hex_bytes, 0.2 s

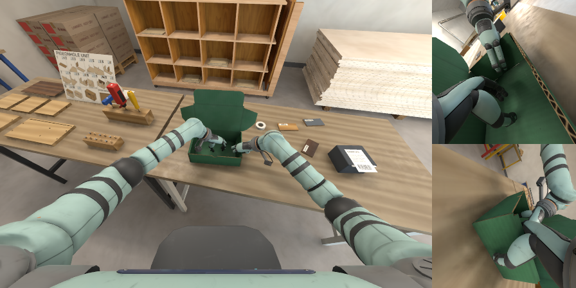R 117 579 414, -1 92 40, -99 -5 9, 21, tips 13 25 104, 18 59 106, 3 58 105. L 7 594 437, 1 100 1, -97 1 -25, 35, tips 12 -18 104, 18 -67 105, 3 -66 105. Base. Head 0 49. Camera 609, 0 78 62, 100 0 0

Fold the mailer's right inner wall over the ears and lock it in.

8317F48657F87D9800BDA7FD7ED8057FF82280C7FF80380D8008008008008008009448088208047F481180080380D7FD800800800800800
